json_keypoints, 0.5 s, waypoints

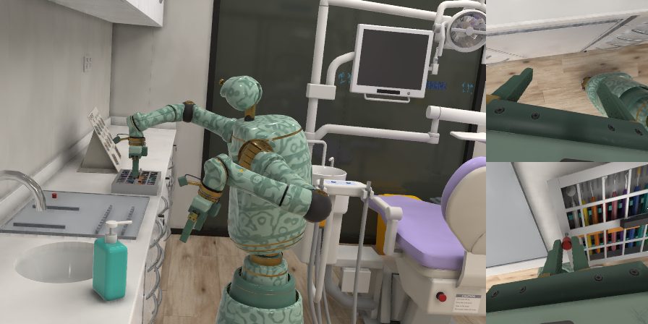R 538 -227 87, -1 1 -100, 0 -100 -1, 16. L 304 444 82, 32 -12 -94, -34 -94 0, 110. Base. Camera 334 1949 600, -11 -98 -19, -99 9 9
{"right": {"points": [539.0, -227.5, 206.6, 537.6, -208.5, 86.7, 537.5, -245.0, 86.5]}, "left": {"points": [265.9, 458.1, 194.6, 282.0, 383.2, 81.7, 326.5, 505.3, 81.8]}, "base": [0.0, 0.0, 0.000]}

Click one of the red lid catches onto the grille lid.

{"right": {"points": [538.8, -227.0, 196.6, 537.6, -216.7, 76.6, 537.5, -236.7, 76.6]}, "left": {"points": [266.2, 459.0, 194.2, 281.5, 384.1, 81.2, 327.2, 505.8, 81.5]}, "base": [-0.4, -0.4, -0.001]}
